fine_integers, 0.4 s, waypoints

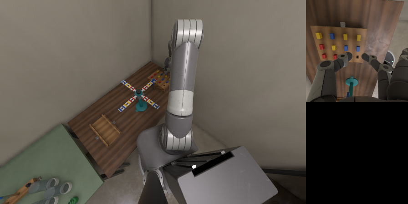R 612 -260 167, 1 2 -100, -88 -47 -2, 27, tips 0 -26 176, 30 125 157, 0 24 178, -30 125 157. Base. Camera 3 132 869, 47 -18 -86, -36 -93 0
61185,-26050,16687,-26746,16110,-14,2668,0,-2618,17567,3034,12481,15694,0,2380,17823,-3034,12476,15685,0,0,0

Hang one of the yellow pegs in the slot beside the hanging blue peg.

62576,-29851,10410,-26642,16041,-337,2656,0,-2655,17551,3034,12499,15680,0,2371,17828,-3034,12419,15751,27,-6,0
